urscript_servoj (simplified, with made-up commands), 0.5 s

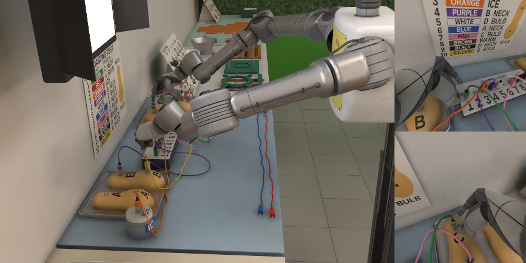R joints 59 67 -93 66 48 -9 111, 800 -528 98, 36 47 -81, 76 -65 -3, 14, tips 15 30 134, 16 73 135, 7 47 73, -11 45 66. L joints 73 32 -97 86 27 -31 124, 721 -78 102, -4 -57 -82, -100 0 4, 14, tips 15 -29 134, 17 -72 135, 7 -47 76, -11 -46 66. Torso joints 806. Base. Camera 355 1358 801, 13 -90 -41, -99 -12 -5
right: servoj([1.0317, 1.1641, -1.6194, 1.1581, 0.8357, -0.1617, 1.9442])
right: rq_move(222)
right: set_thumb([0.015, 0.030, 0.134])
right: set_index([0.016, 0.073, 0.135])
right: set_middle([0.007, 0.047, 0.073])
right: set_ring([-0.011, 0.045, 0.066])
left: servoj([1.2824, 0.5566, -1.6893, 1.5072, 0.4639, -0.5399, 2.1714])
left: rq_move(221)
left: set_thumb([0.015, -0.029, 0.134])
left: set_index([0.017, -0.072, 0.135])
left: set_middle([0.007, -0.047, 0.076])
left: set_ring([-0.011, -0.046, 0.066])
set_torso([0.806])
set_base([0.000, 0.000, 0.0000])

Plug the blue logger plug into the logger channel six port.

right: servoj([1.1092, 1.4153, -1.7107, 1.4692, 0.6984, -0.3111, 1.8668])
right: rq_move(226)
right: set_index([0.016, 0.071, 0.135])
right: set_middle([0.006, 0.045, 0.078])
right: set_ring([-0.011, 0.044, 0.070])
left: servoj([1.4881, 0.7220, -1.8360, 1.8449, 0.5849, -0.7746, 2.1338])
left: rq_move(224)
left: set_thumb([0.015, -0.031, 0.135])
left: set_index([0.016, -0.071, 0.135])
left: set_middle([0.006, -0.047, 0.079])
left: set_ring([-0.011, -0.043, 0.071])
